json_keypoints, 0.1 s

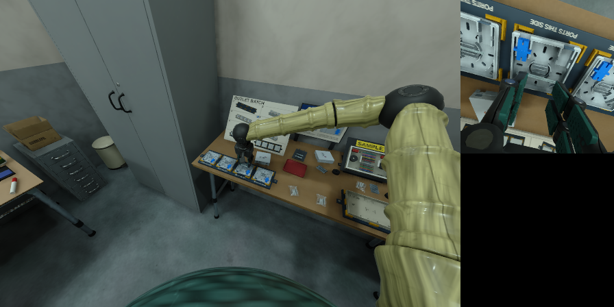R 751 -100 857, 27 -15 -95, 47 88 0, 39. Base. Camera 135 -3 1434, 76 -2 -65, -2 -100 0
{"arm": {"points": [718.7, -82.6, 971.5, 737.4, -126.0, 857.3, 765.1, -74.0, 857.3]}, "base": [0.0, 0.0, 0.000]}

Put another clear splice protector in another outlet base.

{"arm": {"points": [731.4, -57.1, 986.2, 751.6, -97.8, 872.1, 776.3, -51.5, 872.0]}}
